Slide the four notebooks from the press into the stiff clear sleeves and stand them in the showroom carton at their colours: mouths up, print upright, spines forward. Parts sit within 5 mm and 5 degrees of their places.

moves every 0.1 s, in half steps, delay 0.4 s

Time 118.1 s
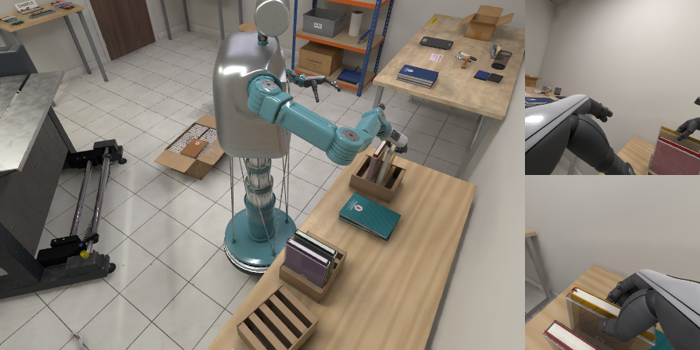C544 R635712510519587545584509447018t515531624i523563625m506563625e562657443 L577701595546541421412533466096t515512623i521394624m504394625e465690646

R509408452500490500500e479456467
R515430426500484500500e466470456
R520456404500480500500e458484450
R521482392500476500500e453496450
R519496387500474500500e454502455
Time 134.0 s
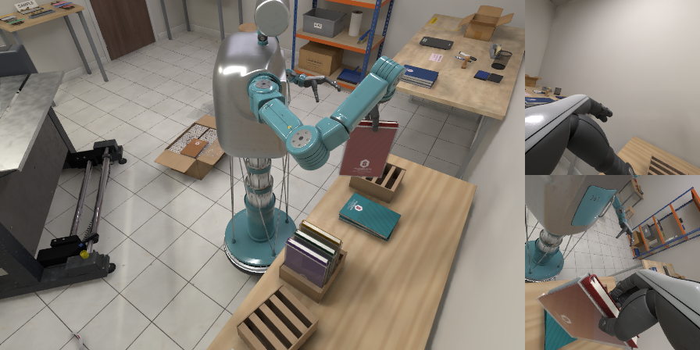C544 R586651459520596479505521598017t515531624i524564625m506564625e529634414 L577701595546541421412533466096t515512623i521394624m504394625e465690646

R447522418497538507500
R447532418497538507500
R451546424497534507500e416506500
R459562436498530506500e422510505
R473578456498520504500
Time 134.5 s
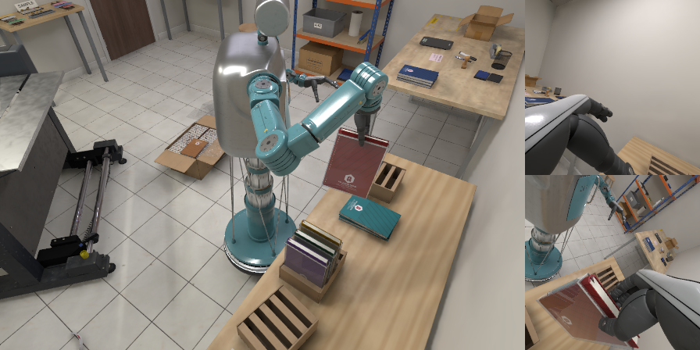C544 R571650438506595471537525589017t515531624i524564625m506564624e509634409 L577701595546541421412533466096t515512623i521394624m504394625e465690646

R486592477499510502500
R495598491
R498598499
R498596499
R497590501
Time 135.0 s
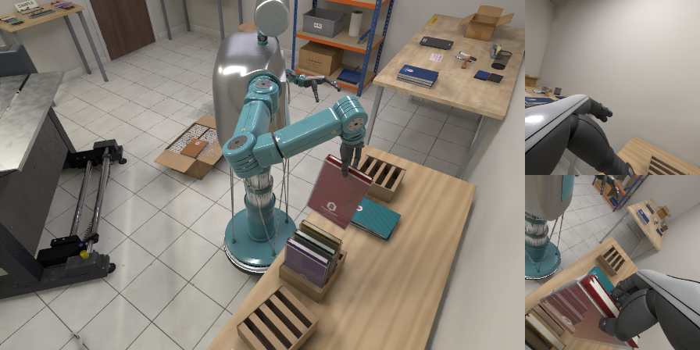C544 R561666422494595470558528577017t515531624i524564625m506564624e488636410 L577701595546541421412533466096t515512623i521394624m504394625e465690646

R499574502e500506500
R499556502
R502536501
R500522500
hold
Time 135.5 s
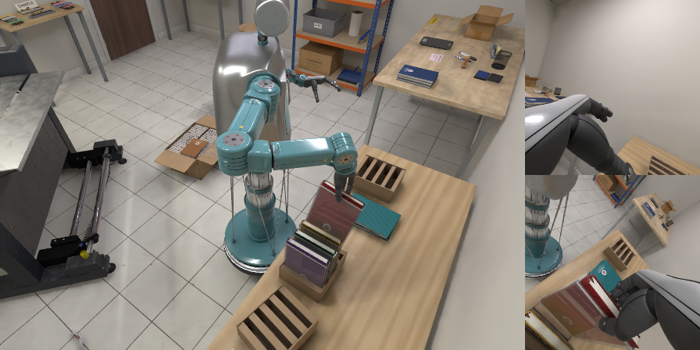C544 R560692421493595470558528577017t515531624i524564625m506564624e481635411 L577701595546541421412533466096t515512623i521394624m504394625e465690646

R499500502
hold
hold
hold
R500498500499500502500
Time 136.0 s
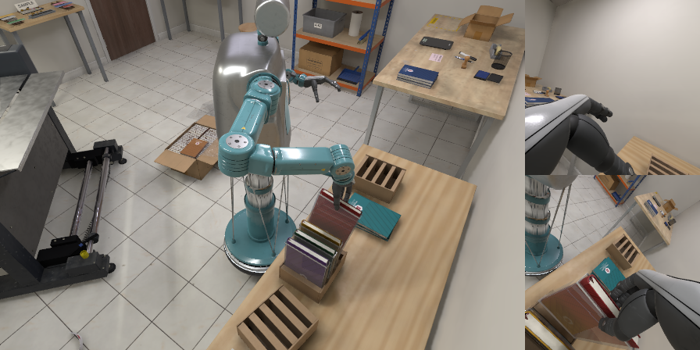C544 R560699421494595470558528577017t515531624i524564625m506564624e482636411 L577701595546541421412533466096t515512623i521394624m504394625e465690646

R497502501
R497510503
R497516503
R498520506
R501514507
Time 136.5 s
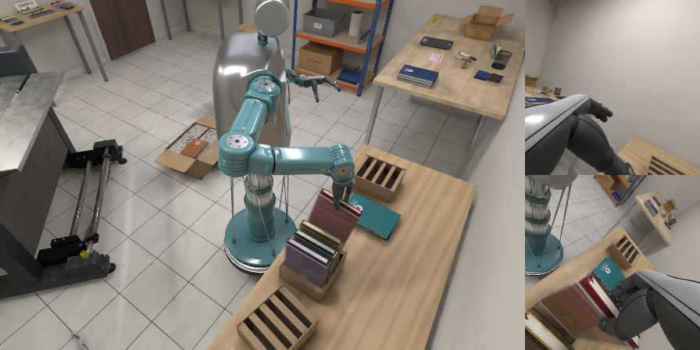C544 R560700421493595470558528577017t515531624i524564625m506564624e482636411 L577701595546541421412533466096t515512623i521394624m504394625e465690646

R505506509
R510502508
R512500507
R514498503
R514498502
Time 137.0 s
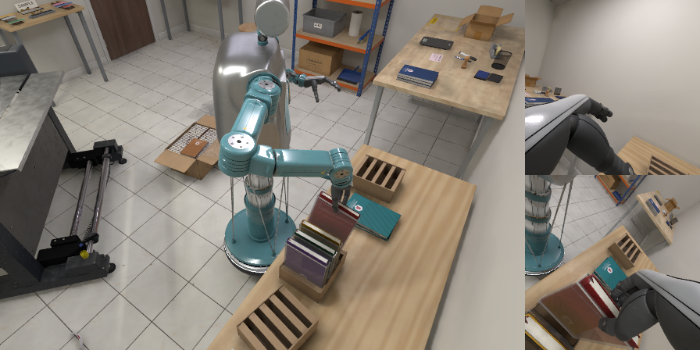C544 R560704422493595470558528577018t515531624i524564625m506564624e482636411 L577701595546541421412533466096t515512623i521394624m504394625e465690646

R514502497
R511504494501498498500
R506504492
R502502496
hold
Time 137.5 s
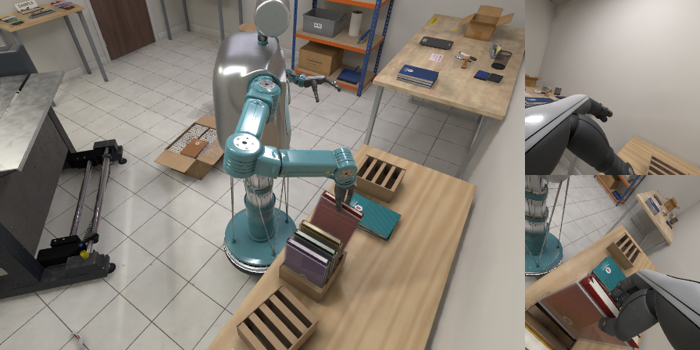C544 R563705423493595470558529577017t515531624i524564625m506564624e486636410 L577701595546541421412533466096t515512623i521394624m504394625e465690646

hold
hold
R500496500
hold
hold
hold
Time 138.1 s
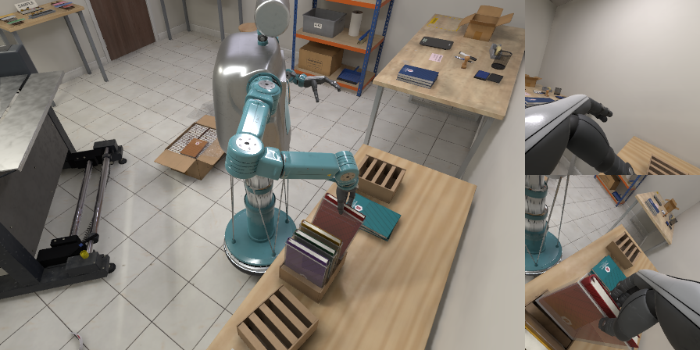C544 R564706422494595470557528577017t515531624i524564625m506564624e487637410 L577701595546541421412533466096t515512623i521394624m504394625e465690646

R487502495502500490500t500521492i498489496m500490496
R473508487504500480500
R461514484504500476500
R458518487504500476500e430506523
R463524491503500477500
R468528493501500481500
R474536496499498487500
R481540499499498491500
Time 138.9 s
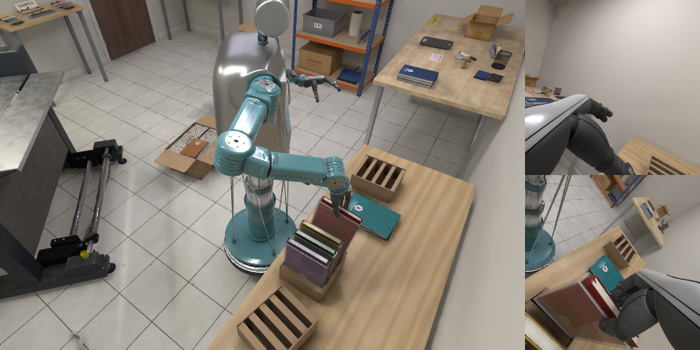C544 R560708420505596472560520578018t514531624i523564625m506564625e478636412 L577701595546541421412533466096t515512623i521394624m504394625e465690646

R489540500
R496536498t500516495i499492498m500492497
R500526500t500506498i500497499m500497499
R500514500t500499500i500501500m500501500
R499504502t500499500i500501500m500501500
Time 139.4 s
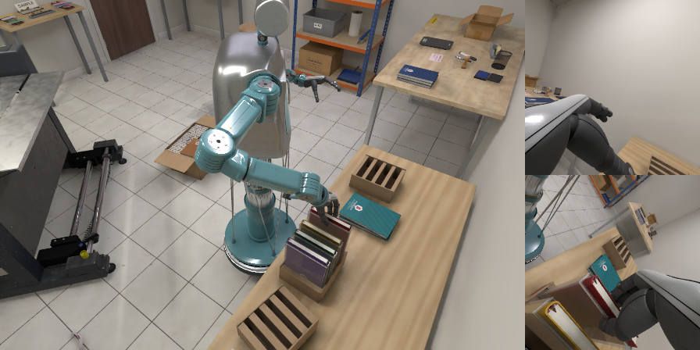C544 R553717418520594473562509578018t514531624i523564625m506564625e467638417 L577701595546541421412533466096t515512623i521394624m504394625e465690646

Rt500499500i500502500m500502500
Rt500499500i500502500m500502500
hold
hold
Ri500499500
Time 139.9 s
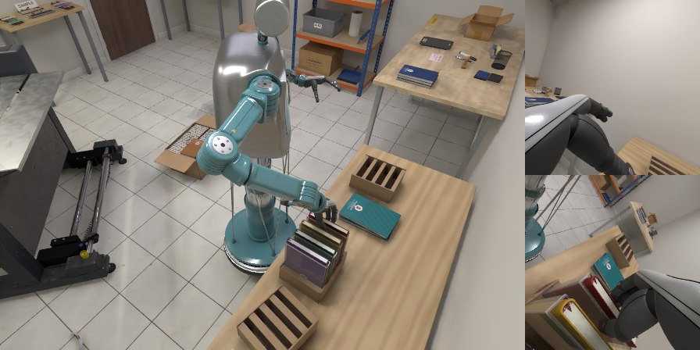C544 R552723418520594473562509578021t515529624i523565625m506565625e469639416 L577701595546541421412533466096t515512623i521394624m504394625e465690646

Ri500498500
R500502500
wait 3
R500488500
R499470502t500498500i500502500m500501500
R500442504t500490500i500508500m500507500
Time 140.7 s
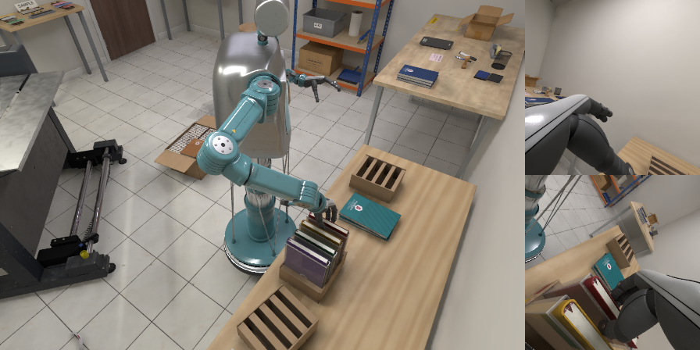C544 R552723418520594473562509578023t514528624i523565625m506567625e469639416 L577701595546541421412533466096t515512623i521394624m504394625e465690646

R498420510t500484500i500515500m500513500
R488412530t501482500i500518500m500517500
R478412549t501488500e454484528
R471422559i500507500
R471434559
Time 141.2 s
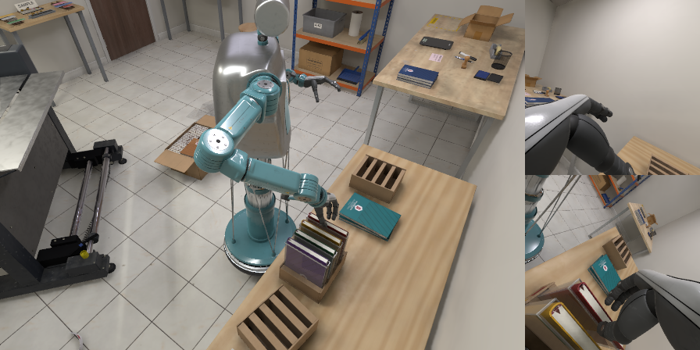C544 R552714419520594473562509578032t514523624i523570625m506571625e466638417 L577701595546541421412533466096t515512623i521394624m504394625e465690646

R477454545
R486472529
R495488513
hold
hold
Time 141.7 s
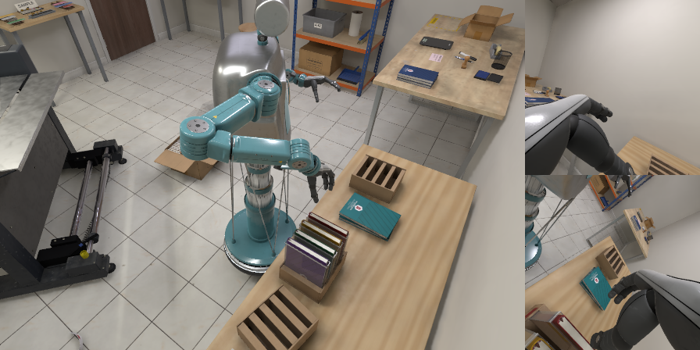C544 R546694432520594472562510578062t515508624i524585625m506585625e455632424 L577701595546541421412533466096t515512623i521394624m504394625e465690646

hold
hold
R500500500
hold
hold
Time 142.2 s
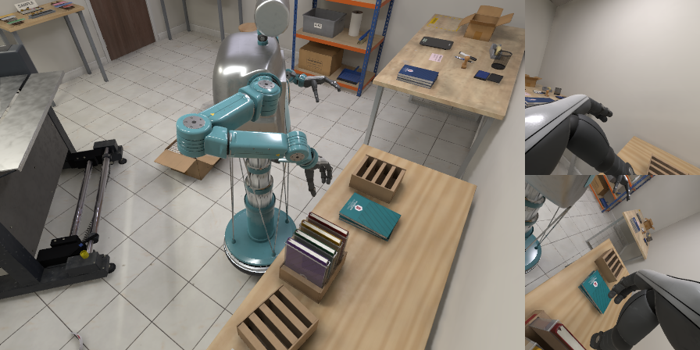C544 R545692434520594473562509578062t515508624i524585625m506585625e453631426 L577701595546541421412533466096t515512623i521394624m504394625e465690646

hold
hold
hold
hold
hold
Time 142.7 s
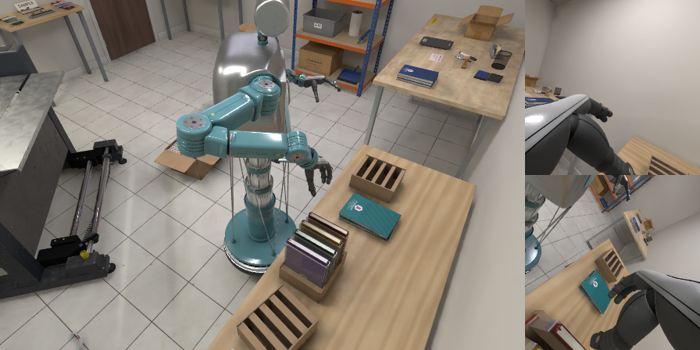C544 R545692434520594473562509578062t515508624i524585625m506585625e453631426 L577701595546541421412533466096t515512623i521394624m504394625e465690646

done
